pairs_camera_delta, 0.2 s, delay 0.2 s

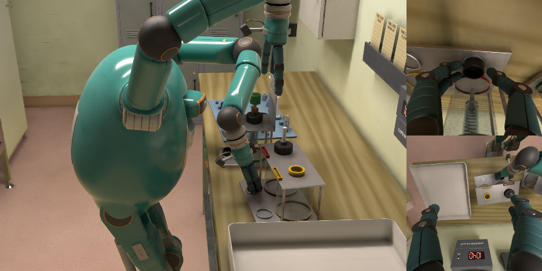R 168 -137 1256, 0 90 43, -4 -43 90, 126, tips 0 -75 146, 12 74 147, -12 74 147. L 153 147 1612, 33 83 45, -15 -42 89, 45, tips 0 32 146, 12 -30 147, -12 -30 146. Base. Camera 868, 0 -90 -43

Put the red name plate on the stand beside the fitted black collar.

R: position x=+0 y=+0 z=+0 | L: position x=-4 y=-17 z=-8 grip=+1 thumb thumb_x=+0 thumb_y=+0 thumb_z=+0 middle middle_x=+0 middle_y=-1 middle_z=+0 | base forward=+0 left=+0 turn_left=+0.0
